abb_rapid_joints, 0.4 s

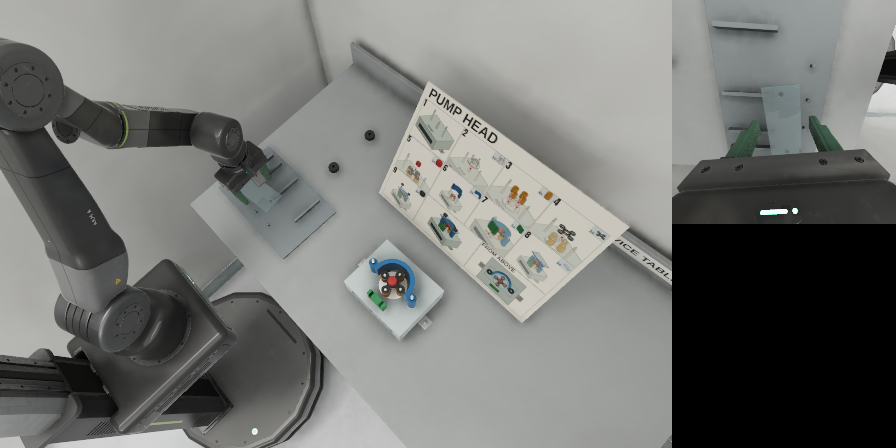R joints -24 36 109 0 35 107, 433 94 47, 0 -1 -100, -99 -12 0, 70. Torso joints 487. Camera 347 -483 941, 16 37 -91, 72 -68 -15
MoveAbsJ [-24.0,36.1,108.8,-0.4,35.1,107.5], vmax, fine, tool0;
g_MoveTo 70.3;
Set_torso [487.2];

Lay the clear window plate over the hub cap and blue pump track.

MoveAbsJ [-23.9,38.9,109.3,-0.5,31.9,107.4], vmax, fine, tool0;
